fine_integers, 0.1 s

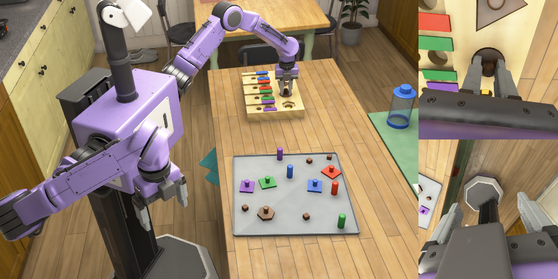R 375 -330 340, 0 0 -100, -41 -91 0, 94. L 338 675 60, 0 0 -100, 93 36 0, 24. Base. Camera 824 -863 1082, -39 68 -62, 89 45 -8
37523,-32997,34029,30721,-6545,-13,9400,33813,67452,6003,17721,25920,46,2396,0,0,0

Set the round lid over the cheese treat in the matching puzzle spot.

37540,-32982,34033,30719,-6544,-15,9400,33791,67497,5898,17713,25928,53,2934,0,-1,0
